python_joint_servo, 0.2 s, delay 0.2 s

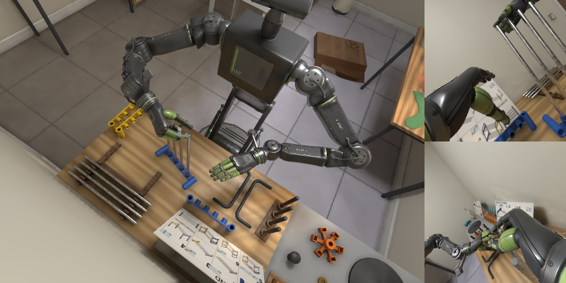R joints 66 44 -53 99 120 -50 32, 465 -28 413, -45 82 -36, 87 49 3, 7, tips 15 32 125, 17 63 126, 6 44 74, -10 40 66, -22 39 59. L joints 50 65 -86 130 -45 -39 107, 457 121 234, 66 -39 -64, -56 32 -77, 96, tips 15 12 123, 21 -106 124, 4 -106 125, -13 -107 122, -28 -104 102. Torso joints 453. Base. Camera 758 176 1037, -43 -17 -89, -55 83 11
right.servo_j([1.149, 0.773, -0.927, 1.728, 2.092, -0.864, 0.566])
right.gripper.move(0.007)
right.move_thumb(0.015, 0.032, 0.125)
right.move_index(0.017, 0.063, 0.126)
right.move_middle(0.006, 0.044, 0.074)
right.move_ring(-0.010, 0.040, 0.066)
right.move_little(-0.022, 0.039, 0.059)
left.servo_j([0.879, 1.135, -1.496, 2.271, -0.782, -0.683, 1.867])
left.gripper.move(0.096)
left.move_thumb(0.015, 0.012, 0.123)
left.move_index(0.021, -0.106, 0.124)
left.move_middle(0.004, -0.106, 0.125)
left.move_ring(-0.013, -0.107, 0.122)
left.move_little(-0.028, -0.104, 0.102)
torso.move(0.453)
base.move(0.000, 0.000, 0.000)

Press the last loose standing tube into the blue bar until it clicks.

right.servo_j([1.131, 0.771, -0.946, 1.722, 2.077, -0.874, 0.557])
right.gripper.move(0.010)
right.move_thumb(0.015, 0.031, 0.125)
right.move_index(0.012, 0.069, 0.126)
right.move_little(-0.021, 0.039, 0.059)
left.servo_j([0.882, 1.133, -1.496, 2.269, -0.778, -0.681, 1.865])
